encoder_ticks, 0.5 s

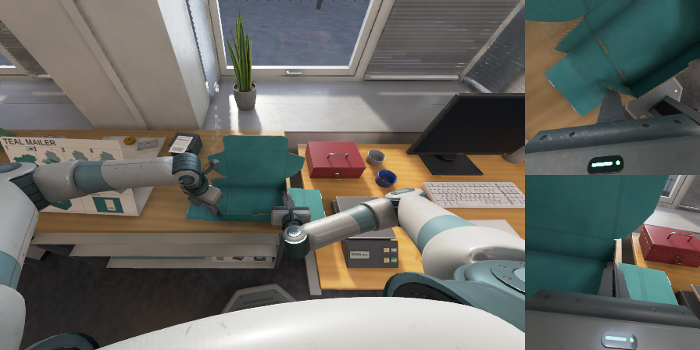R joints 43 36 -102 128 -26 -103 102, 512 -166 34, 88 -14 -45, -15 -99 0, 2. L joints 71 37 -97 120 67 -78 50, 477 123 42, 2 -8 -100, -58 -81 5, 0. Torso joints 763. Base. Head -9 52. Camera 128 -11 681, 61 -9 -79, -15 -99 0
2532,2455,891,3502,1753,873,3208,2,2861,2468,946,3414,2807,1163,2620,0,763,0,0,2048,1950,2639

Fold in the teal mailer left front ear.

2534,2459,889,3502,1757,883,3208,0,2828,2396,990,3382,2774,1111,2909,0,763,0,0,2048,1951,2639
